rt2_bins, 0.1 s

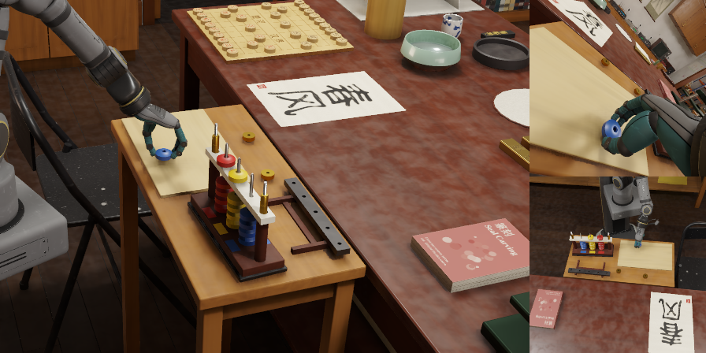R 455 -1 34, 0 -1 -100, 76 -65 0, 28, tips 13 20 104, 20 60 105, 5 60 105. Base. Camera -472 -1236 944, 60 60 -53, 74 -67 6

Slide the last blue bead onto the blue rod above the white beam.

0 123 121 138 128 128 128 215 128 128 128 128 128 128 128 128 128 128 128 128
